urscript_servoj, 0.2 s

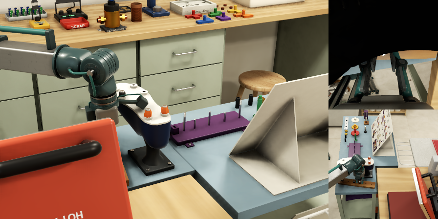R joints 51 93 174 174 2 -90 -39, 577 -626 40, 6 -1 -100, -20 -98 0, 26. Torso joints 648. Base. Camera 215 -1620 667, 41 80 -44, 89 -46 1
servoj([0.8830, 1.6191, 0.174, 0.174, 0.0427, -1.5692, -0.6796])
rq_move(187)
set_torso([0.648])
set_base([0.000, 0.000, 0.0000])

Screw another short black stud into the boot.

servoj([0.8817, 1.6140, 0.173, 0.173, 0.0384, -1.5526, -0.6793])
